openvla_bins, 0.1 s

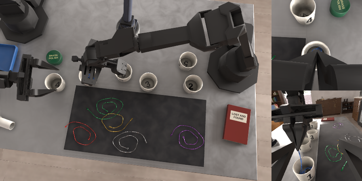R -271 -36 691, 98 6 17, -3 98 -17, 66. L -187 -78 755, -46 16 88, 13 -96 24, 0. Camera 831, -1 -24 -97

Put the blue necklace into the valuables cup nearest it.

128 128 128 128 128 128 255 127 130 138 128 129 128 0
